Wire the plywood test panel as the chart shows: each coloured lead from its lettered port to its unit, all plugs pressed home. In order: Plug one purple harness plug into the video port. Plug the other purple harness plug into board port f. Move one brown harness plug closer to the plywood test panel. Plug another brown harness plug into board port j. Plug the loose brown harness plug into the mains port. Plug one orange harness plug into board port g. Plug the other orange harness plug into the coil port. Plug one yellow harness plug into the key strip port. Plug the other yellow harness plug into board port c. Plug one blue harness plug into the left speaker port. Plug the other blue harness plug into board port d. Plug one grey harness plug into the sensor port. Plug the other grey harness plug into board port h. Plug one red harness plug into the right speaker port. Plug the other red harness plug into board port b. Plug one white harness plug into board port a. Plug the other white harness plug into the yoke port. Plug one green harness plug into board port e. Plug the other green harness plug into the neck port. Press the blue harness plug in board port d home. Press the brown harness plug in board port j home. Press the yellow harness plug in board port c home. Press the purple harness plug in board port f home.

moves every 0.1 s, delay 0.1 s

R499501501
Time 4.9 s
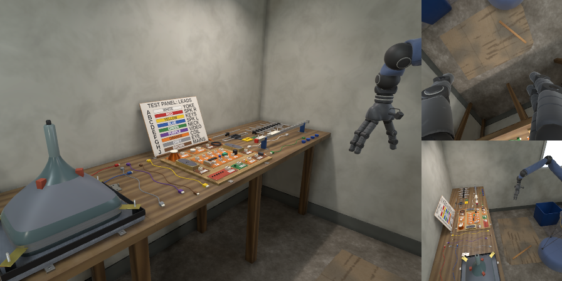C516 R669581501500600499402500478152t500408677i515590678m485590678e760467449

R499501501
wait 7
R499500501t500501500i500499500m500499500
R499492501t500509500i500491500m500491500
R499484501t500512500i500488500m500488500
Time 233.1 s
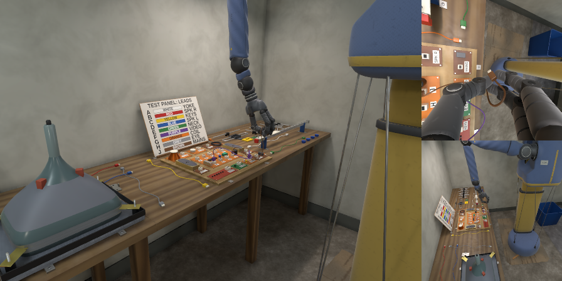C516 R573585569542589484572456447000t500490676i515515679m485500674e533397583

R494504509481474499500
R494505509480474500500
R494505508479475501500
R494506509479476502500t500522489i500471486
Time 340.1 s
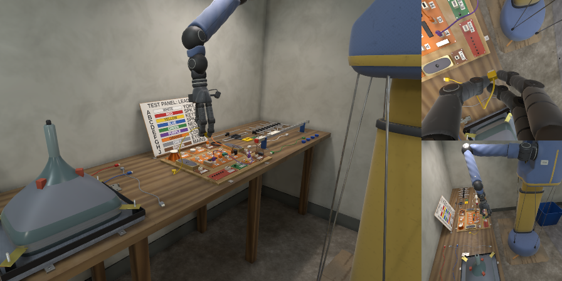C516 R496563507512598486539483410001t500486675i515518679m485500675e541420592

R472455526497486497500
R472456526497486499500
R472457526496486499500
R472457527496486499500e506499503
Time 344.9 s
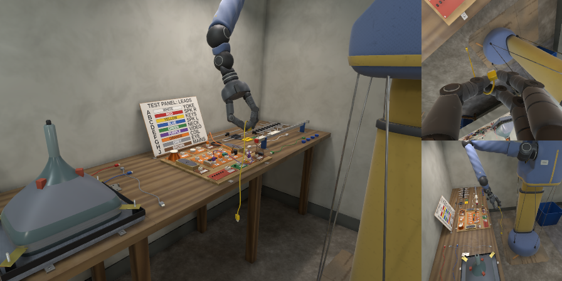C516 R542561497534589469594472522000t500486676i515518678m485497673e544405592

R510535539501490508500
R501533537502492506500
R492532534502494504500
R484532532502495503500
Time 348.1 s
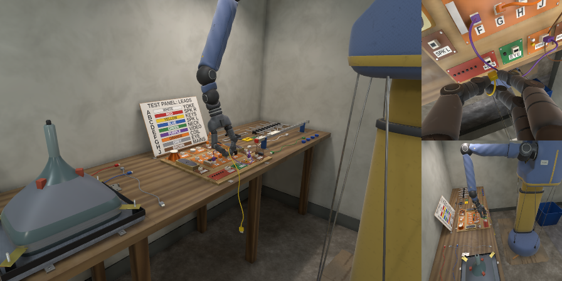C516 R525600536531593481589478539000t500487675i515519679m485497673e532419586

hold
hold
hold
hold
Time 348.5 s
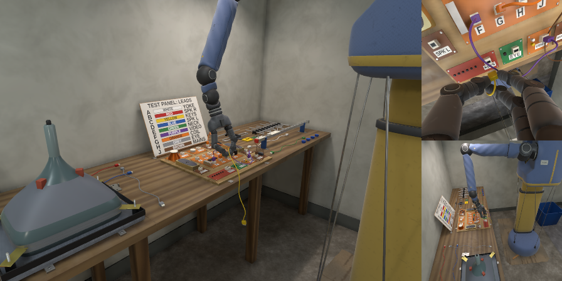C516 R525600536531593481589478539000t500487675i515519679m485497673e532419586

hold
hold
hold
hold
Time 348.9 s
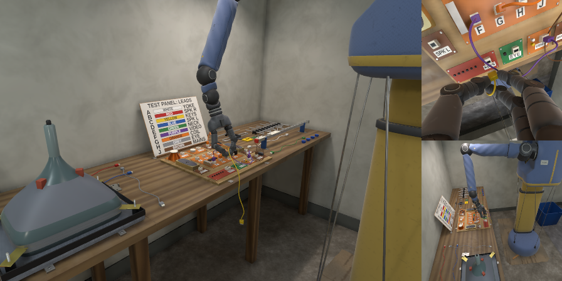C516 R525600536531593481589478539000t500487675i515519679m485497673e532419586

hold
hold
hold
hold
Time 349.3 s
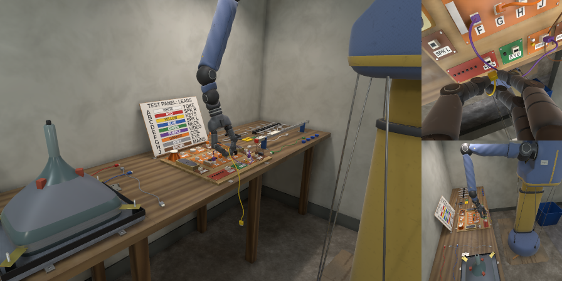C516 R525600536531593481589478539000t500487675i515519679m485497673e532419586

hold
hold
hold
hold
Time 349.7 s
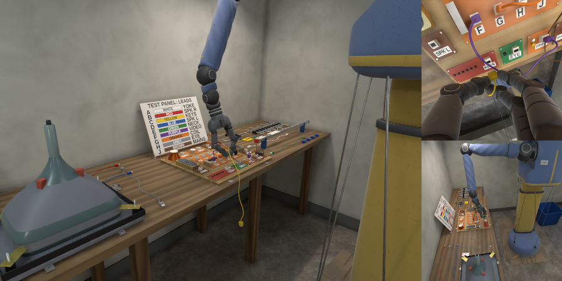C516 R525600536531593481589478539000t500487675i515519679m485497673e532419586

hold
hold
hold
hold
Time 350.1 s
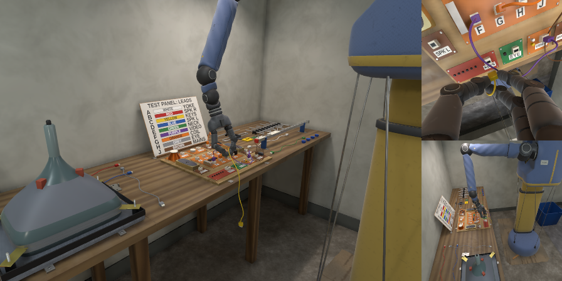C516 R525600536531593481589478539000t500487675i515519679m485497673e532419586

hold
hold
hold
hold
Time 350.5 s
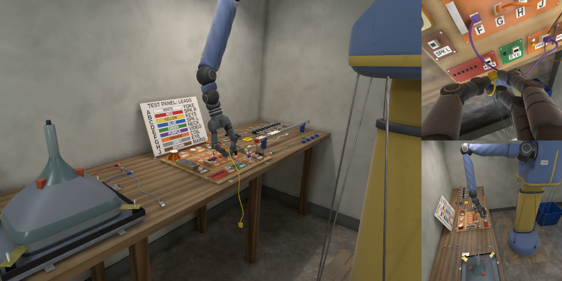C516 R525600536531593481589478539000t500487675i515519679m485497673e532419586

hold
R500507502
R499513505500501499500
R499519507500502498500
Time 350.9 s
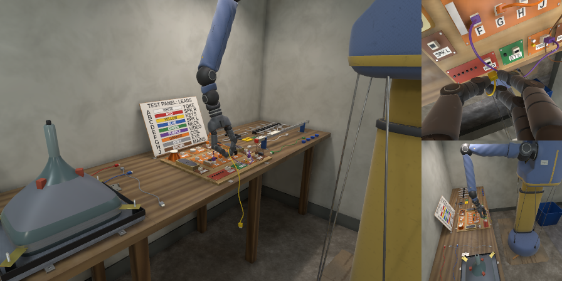C516 R525602537531593481589478539000t500487675i515519679m485497673e530421585

R499521506500502498500
R502519502
R504514498
R504509495
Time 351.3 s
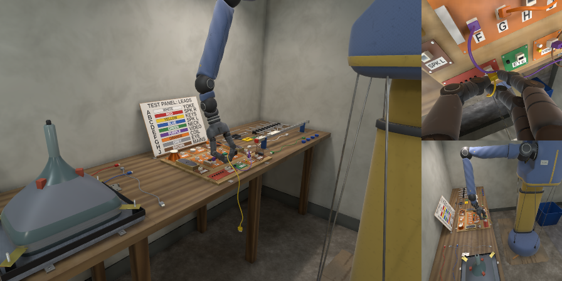C516 R525610538533592480590476537000t500487675i515519679m485497673e526427582

R502505492
R499502489
R497501486
R496500483
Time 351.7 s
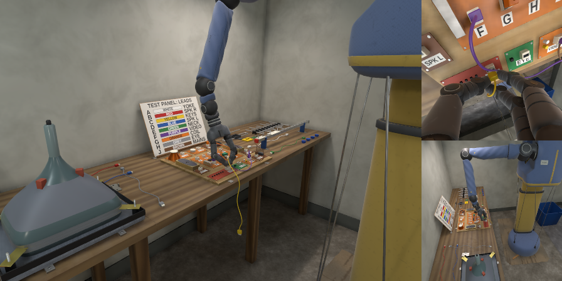C516 R524611534533592480590476538000t500487675i515519679m485497673e525429581

R496500482
R495500481
R495500482
R497500486
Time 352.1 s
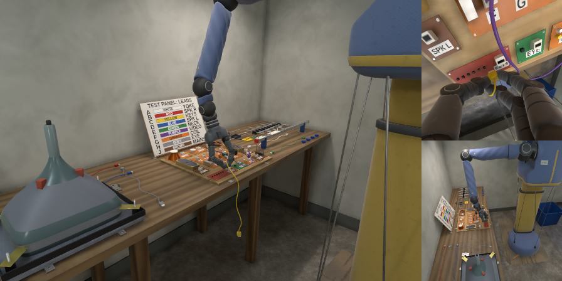C516 R522611526533592480590476538000t500487675i515519679m485497673e523431579

R498500490
hold
R500500498
hold
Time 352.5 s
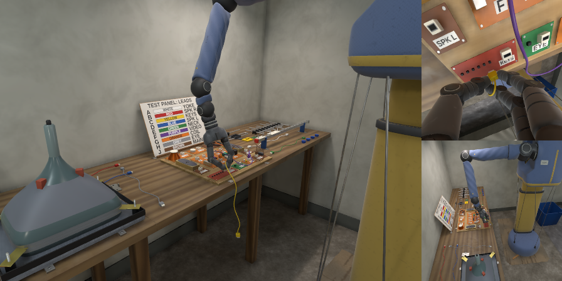C516 R521611524533592480590476537000t500487675i515519679m485497673e523432579

hold
hold
hold
R502495500
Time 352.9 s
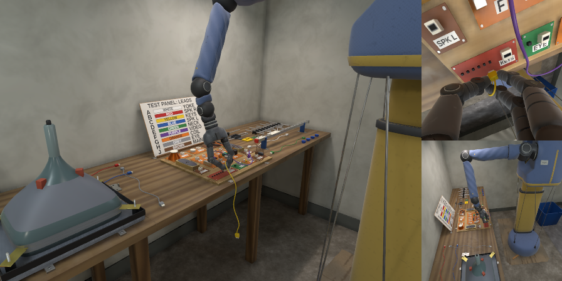C516 R521611524533592480590476538000t500487675i515519679m485497673e523432579

R502490502
R503483506
R505480510500501500500
R508481518
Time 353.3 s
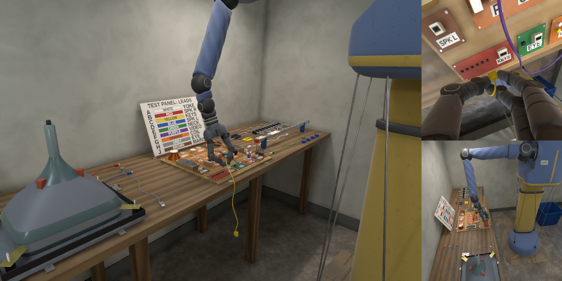C516 R522605526532592480590476537000t500487675i515519679m485497673e526427581

R510486525
R509491523
R507495517
R504497509
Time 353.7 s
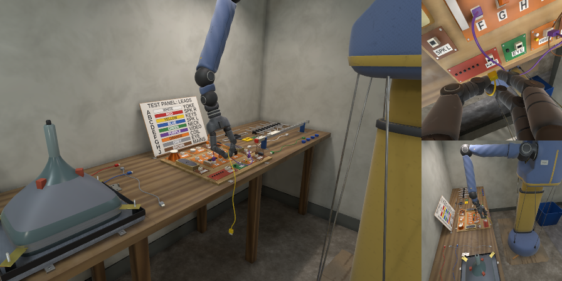C516 R525600535532592480590476537000t500487675i515519679m485497673e530421585

hold
hold
hold
hold
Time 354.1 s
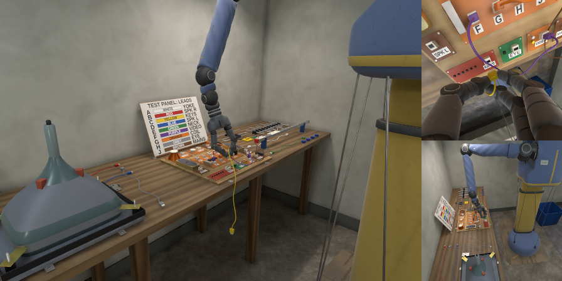C516 R525600536533592480590476537000t500487675i515519679m485497673e530420585

hold
hold
hold
hold
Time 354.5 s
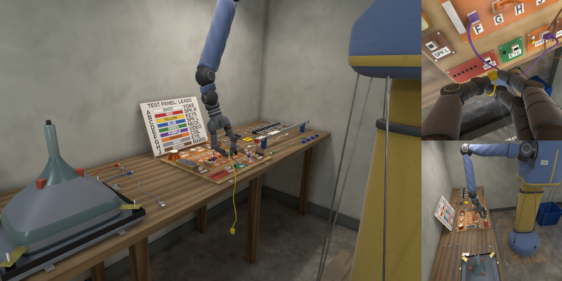C516 R525600536533592480590476537000t500487675i515519679m485497673e530420585

hold
hold
hold
hold
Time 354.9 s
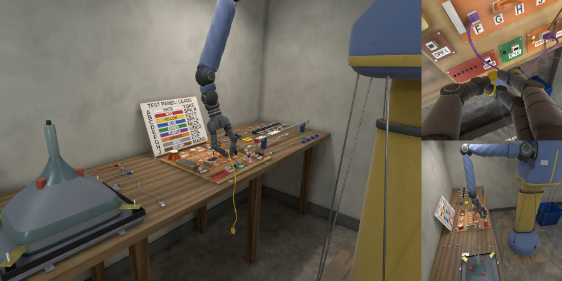C516 R525600536533592480590476537000t500487675i515519679m485497673e530420585

hold
hold
hold
hold
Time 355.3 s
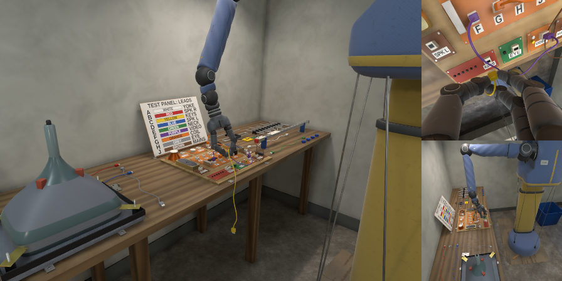C516 R525600536533592480590476537000t500487675i515519679m485497673e530420585

hold
hold
hold
hold
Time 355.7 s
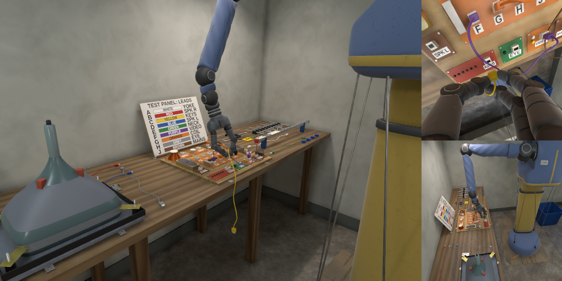C516 R525600536533592480590476537000t500487675i515519679m485497673e530420585

hold
R500506503
R499512506
R499518508
R500520508500499500500
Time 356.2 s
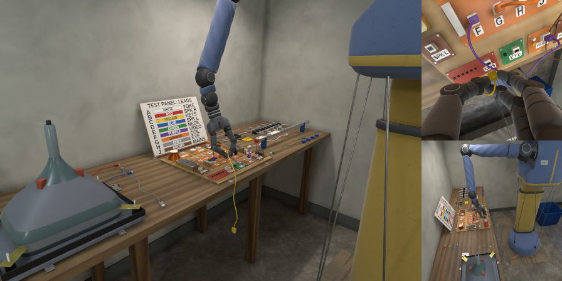C516 R525603537533592480590476537000t500487675i515519679m485497673e529423584

R502518504
R504514499
R504509495
R503506492
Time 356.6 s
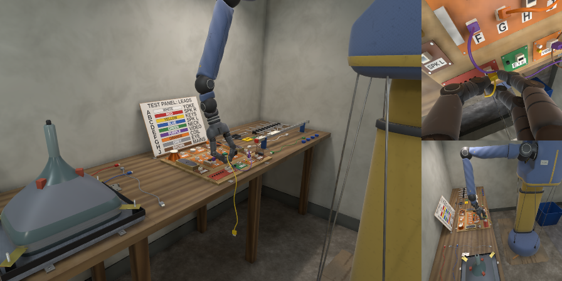C516 R525610538533592480589476538000t500487675i515519679m485497673e526427582

R500503490
R499501488
R497500485
R497500482
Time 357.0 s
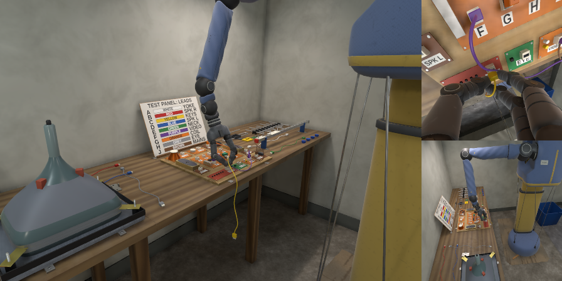C516 R525611534533592480590476538000t500487675i515519679m485497673e525429581

R497500481
R497500481
R497500482
R497500483
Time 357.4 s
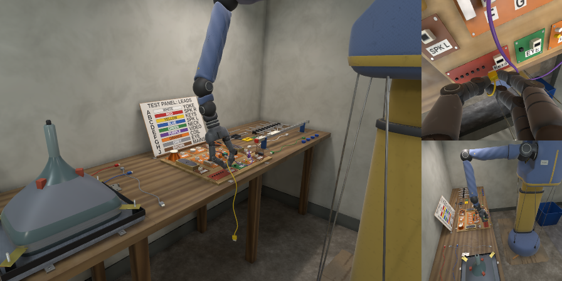C516 R523611527533592480590476538000t500487675i515519679m485497673e523431579

R498500487
R499500490
R500500494
hold
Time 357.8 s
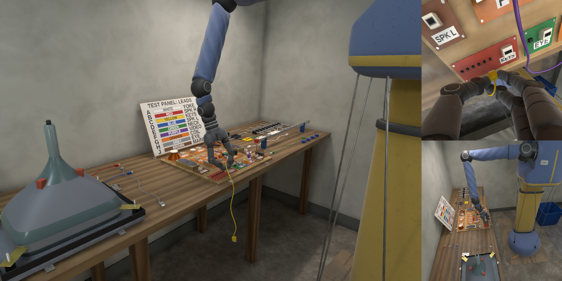C516 R521611521533592480590476538000t500487675i515519679m485497673e522433578

hold
hold
hold
hold
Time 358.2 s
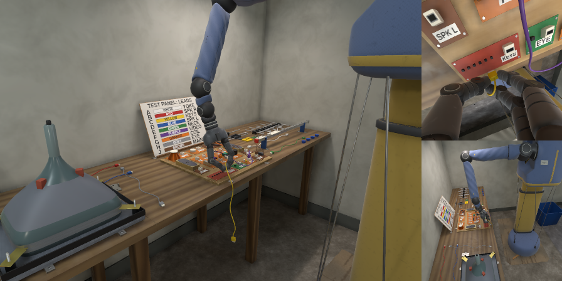C516 R521611521533592480590476538000t500487675i515519679m485497673e522433578

R502495501
R502488503
R503482508
R505480514
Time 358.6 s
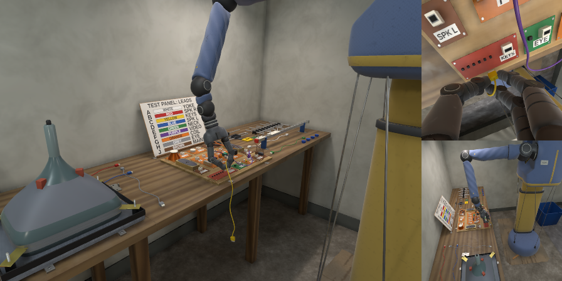C516 R522608522533592480590476538000t500487675i515519679m485497673e524429580

R507482523
R508487530500500499500
R508492528e512489510
R506495521
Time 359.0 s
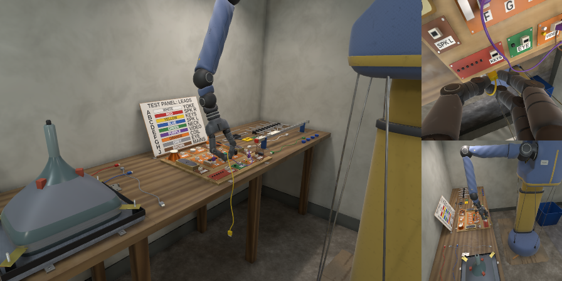C516 R524601532533592480589476537000t500487675i515519679m485497673e529422584

R503497510
hold
hold
hold
